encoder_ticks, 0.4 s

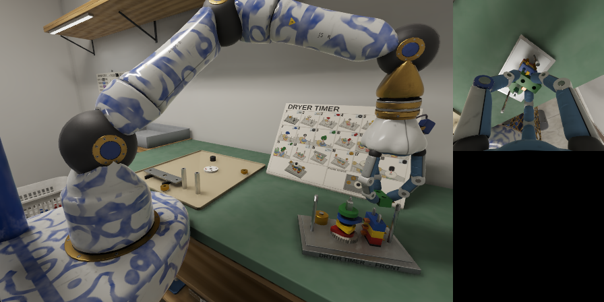R joints 12 45 -65 92 48 67 68, 378 -410 128, 9 -6 -99, -90 -43 -6, 26, tips 0 -25 146, 11 6 146, -22 14 147. Torso joints 521. Base. Camera -96 -367 320, 79 55 -29, 57 -82 0
2181,2565,1311,3089,2599,2813,2825,26,0,-25,146,11,6,146,-22,14,147,521,0,0,2048

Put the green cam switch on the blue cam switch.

2182,2569,1316,3095,2604,2802,2820,12,0,-22,146,8,5,145,-16,9,145,521,0,0,2048
